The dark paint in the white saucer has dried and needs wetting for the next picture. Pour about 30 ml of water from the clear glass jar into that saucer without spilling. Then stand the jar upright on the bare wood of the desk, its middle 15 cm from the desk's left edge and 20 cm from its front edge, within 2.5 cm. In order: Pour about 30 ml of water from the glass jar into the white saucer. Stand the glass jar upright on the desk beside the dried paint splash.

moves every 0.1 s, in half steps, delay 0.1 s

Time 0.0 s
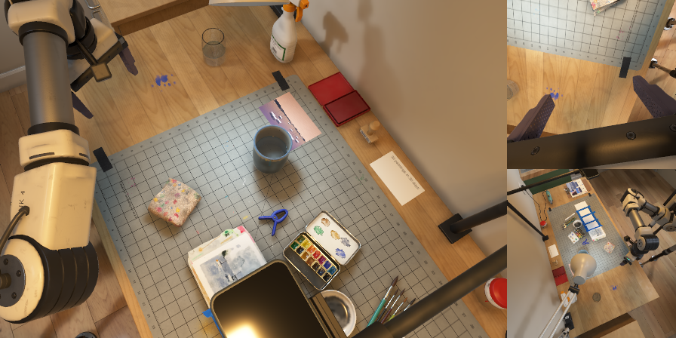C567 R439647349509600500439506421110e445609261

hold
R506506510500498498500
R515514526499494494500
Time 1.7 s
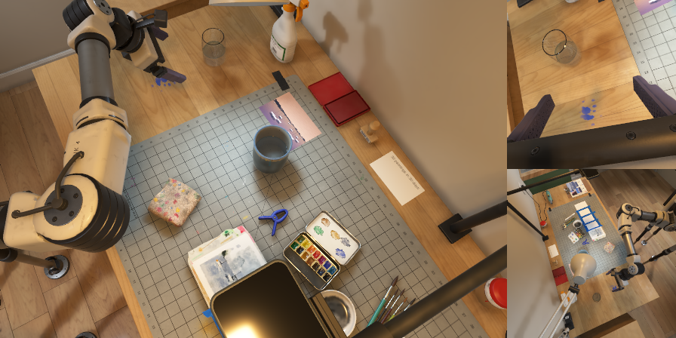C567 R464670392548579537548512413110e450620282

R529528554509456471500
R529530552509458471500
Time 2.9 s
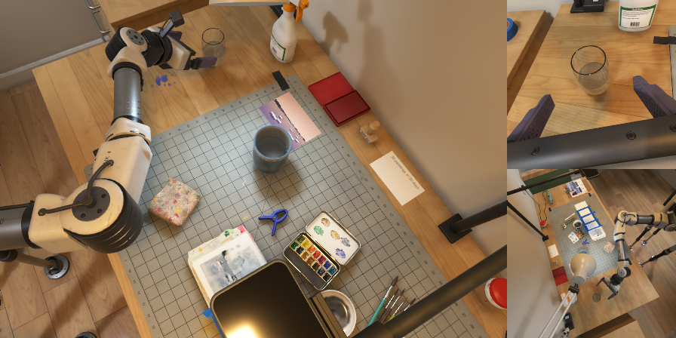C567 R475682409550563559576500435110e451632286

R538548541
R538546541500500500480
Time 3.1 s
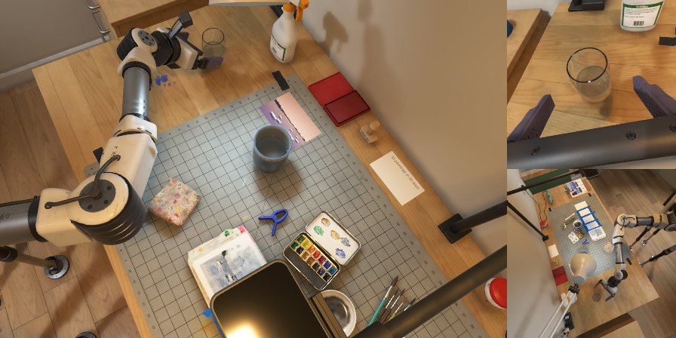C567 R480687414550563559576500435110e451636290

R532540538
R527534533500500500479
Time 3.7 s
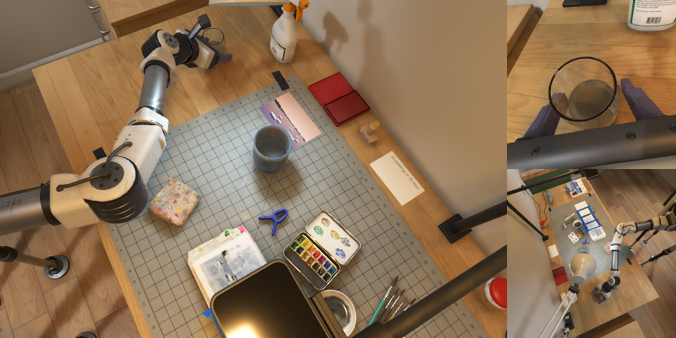C567 R486696422550563559576500435079e449642299

hold
R500500500500500500460
R500500500500500500460
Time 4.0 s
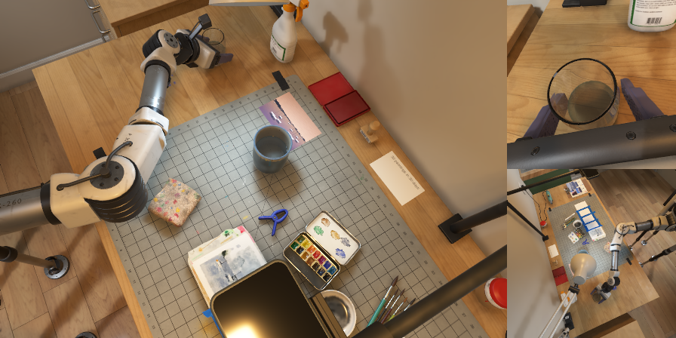C567 R487696422550563559576500435079e449642299

R500500500500500500460
hold
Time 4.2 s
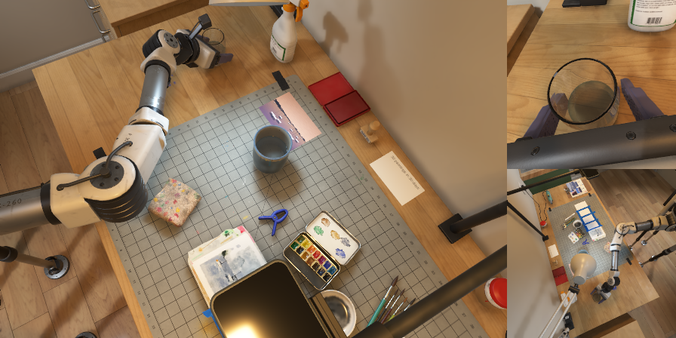C567 R487696422550563559576500435069e449642299

R500500500500500500460
R500500500500500500490
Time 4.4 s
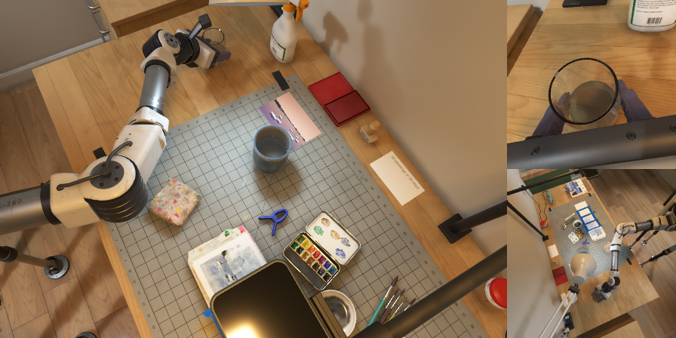C567 R487696422550563559576500435063e449642299

R500500500500500500490
R500500500500500500490
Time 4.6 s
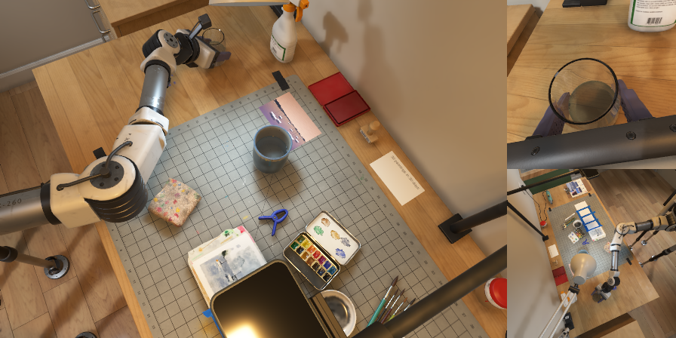C567 R487696422550563559576500435063e449642299

hold
hold
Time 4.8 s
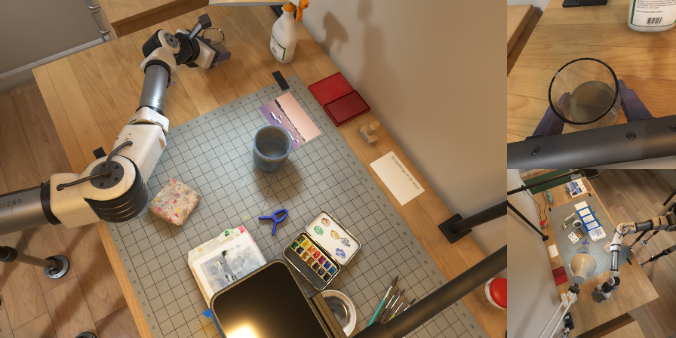C567 R487696422550563559576500435063e449642299

hold
hold
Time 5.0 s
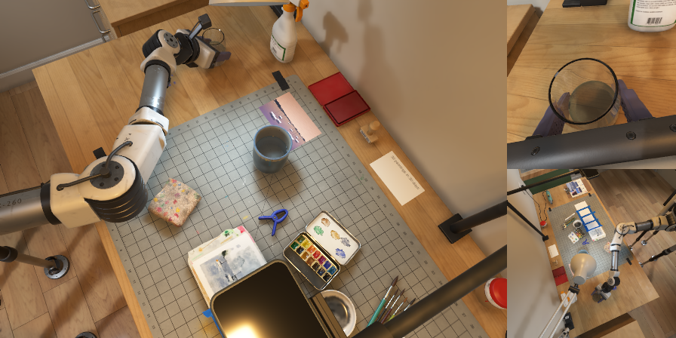C567 R487696422550563559576500435063e449642299

hold
R499484494500502500500e503484495
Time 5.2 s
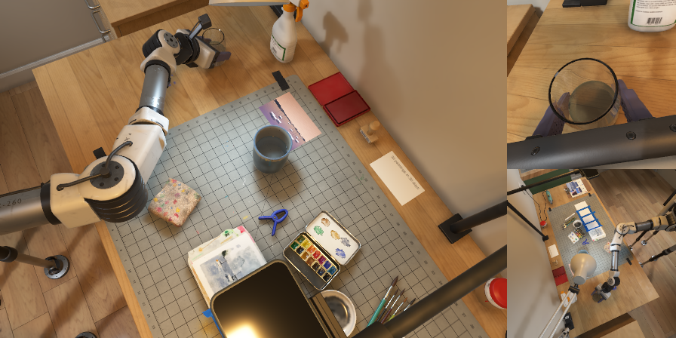C567 R487696422550563559576500435063e449642299

R499468485500504500500
R498450463500508500500
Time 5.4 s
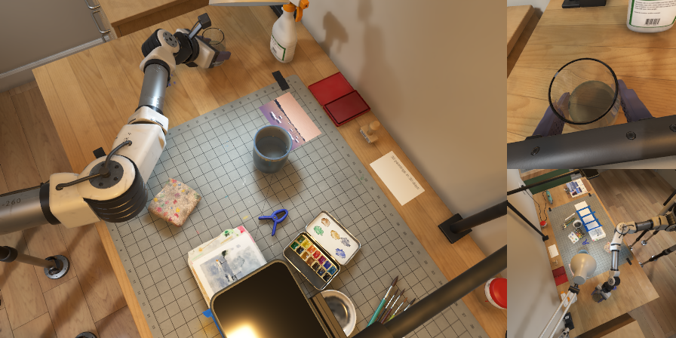C567 R486693420551563558575500434063e450639298

R497442440500512500500
R498440418500516500500e509458432
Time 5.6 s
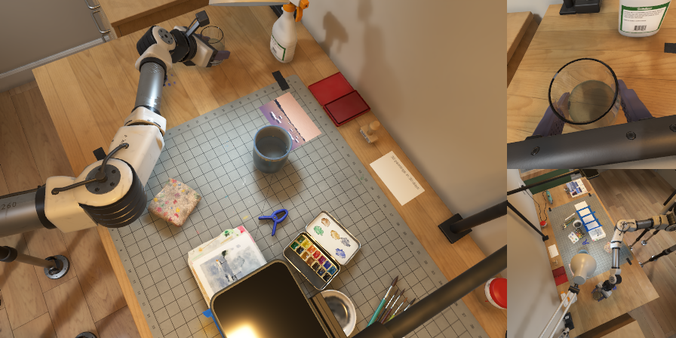C567 R486687414554563556572500431063e451636292

R500446402500520500500e507458426
R505452395500524500500e503462423
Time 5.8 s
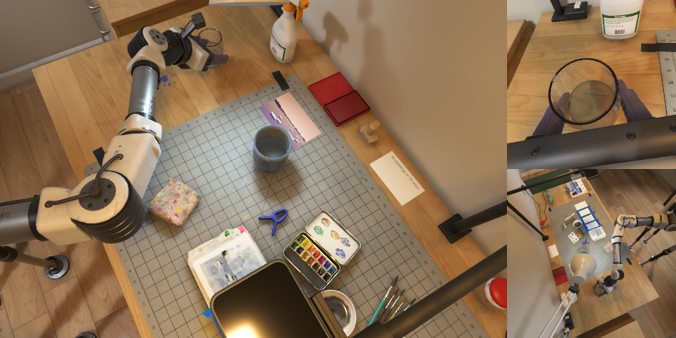C567 R486681404557563552567500426063e451632284

R508458391500526500500e499464424
R513464390502528502500e495472421
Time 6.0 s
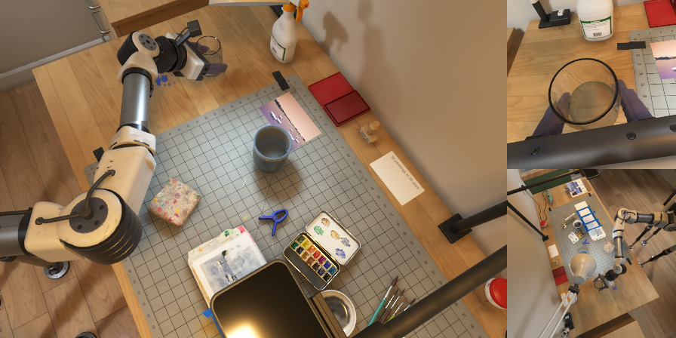C567 R486677392562563547560500420063e451628276

R517468389505530503500e492478418
R520474394509532506500e490488426
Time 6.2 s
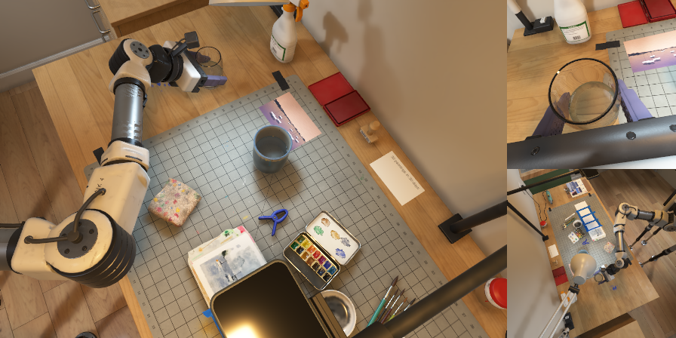C567 R488674381566563541551502414063e450626267

R521476400513534507500e488490427
R524480403515534507500
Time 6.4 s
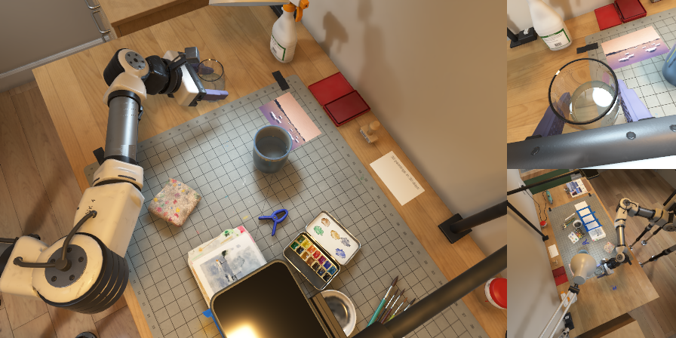C567 R490671370569563536540508409063e449625259

R525482407515534507500
R529486410515536507500
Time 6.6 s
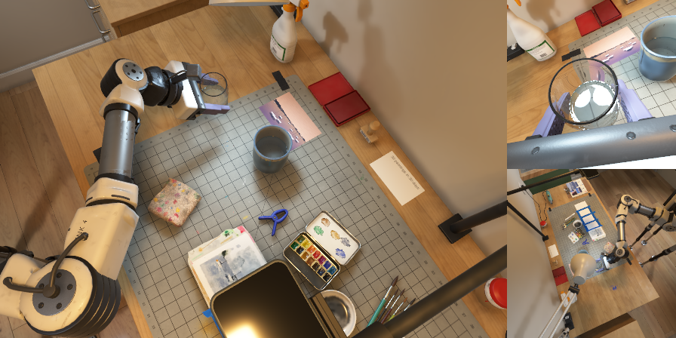C567 R492670360571563531529514405063e447625252

R530488414517534506500
R532490415517534506500
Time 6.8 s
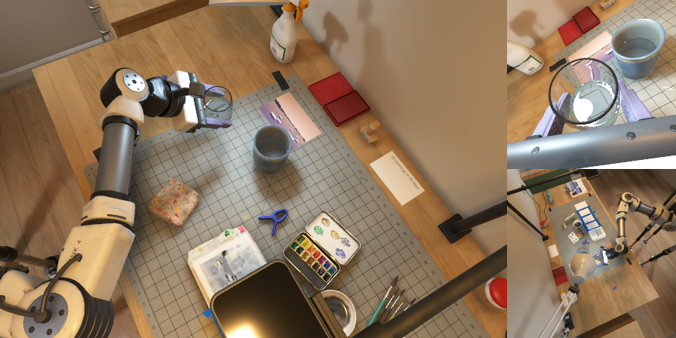C567 R495668351574563525516520403063e446627246

R533492417517534506500e481510447
R537494418517534506500e480510450
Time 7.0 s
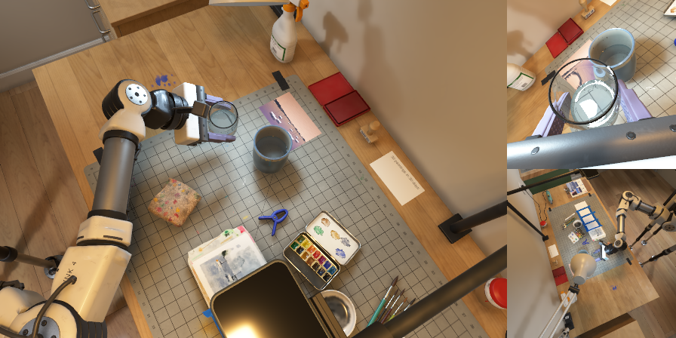C567 R498668342575563520503527404063e444628240

R539496419518532504500e480512454
R540498421520532504500
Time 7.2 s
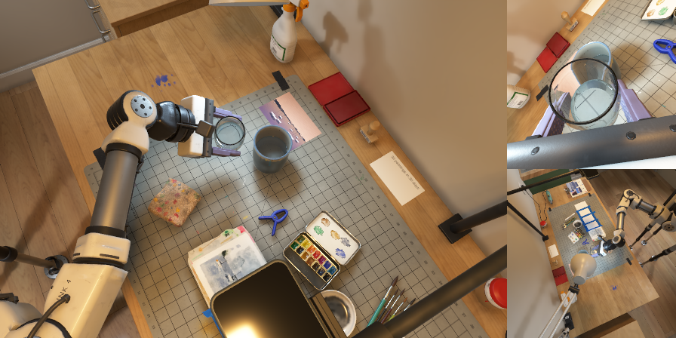C567 R502667333576563515491533406063e441629235

R542498421520532502500
R545502420520532502500
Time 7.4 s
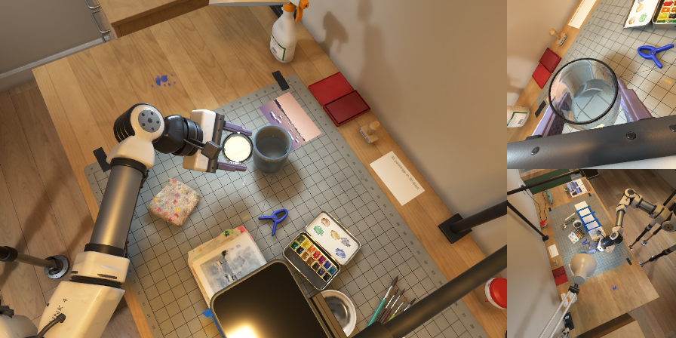C567 R507667324577563511480540411063e439632231

R549504419520532502500
R555506420520532502500e482526469
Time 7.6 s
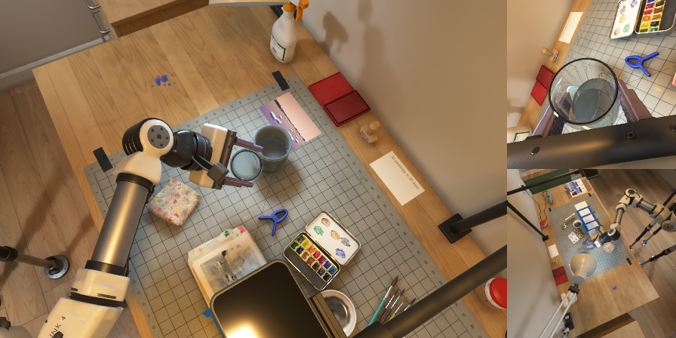C567 R512668316577563507469546417063e437635227

R559508419520532501500e483522474
R564512416520532501500e486528478
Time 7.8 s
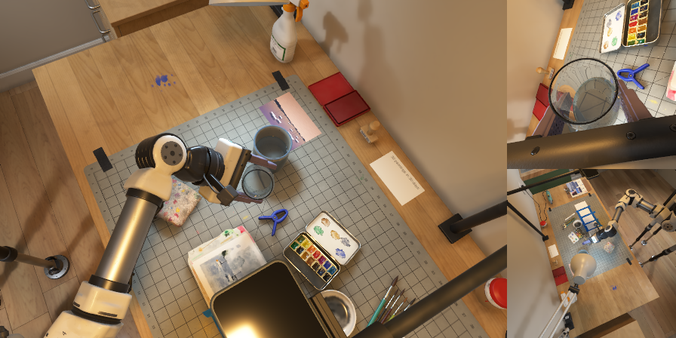C567 R518669307578563502460552425063e435638224

R568516417520530501500e487532483
R572520418519530498500e491530488
